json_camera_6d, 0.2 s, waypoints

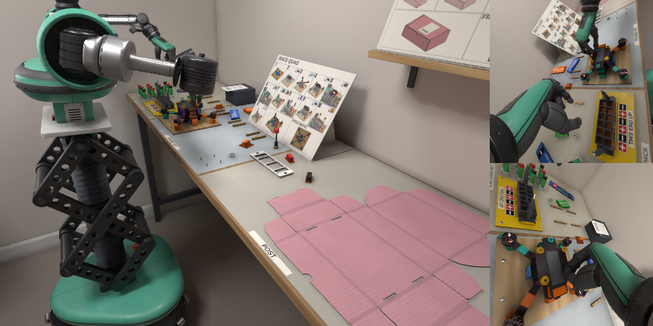R -201 -248 1332, 1 88 48, 19 -47 86, 0, tips 19 42 123, 22 48 123, 6 57 125, -10 42 57, -21 40 52. L -359 -438 1490, 1 88 47, -92 -17 35, 21, tips 15 -22 125, 15 -72 125, 6 -44 75, -10 -40 66, -21 -39 60. Base. Camera 494, -1 -88 -47
{"right": {"position": [-0.201, -0.248, 1.332], "rotation": [-0.982, -0.077, 0.172, 0.188, -0.470, 0.862], "gripper": 0.000, "thumb": [0.019, 0.042, 0.123], "index": [0.022, 0.048, 0.123], "middle": [0.006, 0.057, 0.125], "ring": [-0.010, 0.042, 0.057], "little": [-0.021, 0.040, 0.052]}, "left": {"position": [-0.359, -0.438, 1.490], "rotation": [-0.392, 0.436, -0.810, -0.920, -0.173, 0.352], "gripper": 0.021, "thumb": [0.015, -0.022, 0.125], "index": [0.015, -0.072, 0.125], "middle": [0.006, -0.044, 0.075], "ring": [-0.010, -0.040, 0.066], "little": [-0.021, -0.039, 0.060]}, "base": [0.000, 0.000, 0.000]}

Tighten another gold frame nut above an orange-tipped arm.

{"right": {"position": [-0.199, -0.248, 1.333], "rotation": [-0.982, -0.075, 0.172, 0.187, -0.467, 0.864], "gripper": 0.000, "thumb": [0.018, 0.044, 0.122], "index": [0.022, 0.049, 0.123], "middle": [0.006, 0.055, 0.124], "ring": [-0.010, 0.043, 0.057], "little": [-0.021, 0.040, 0.052]}, "left": {"position": [-0.359, -0.438, 1.490], "rotation": [-0.392, 0.435, -0.810, -0.920, -0.173, 0.352], "gripper": 0.021, "thumb": [0.016, -0.022, 0.125], "index": [0.015, -0.072, 0.125], "middle": [0.005, -0.044, 0.075], "ring": [-0.010, -0.040, 0.067], "little": [-0.021, -0.039, 0.060]}, "base": [0.000, 0.000, 0.000]}
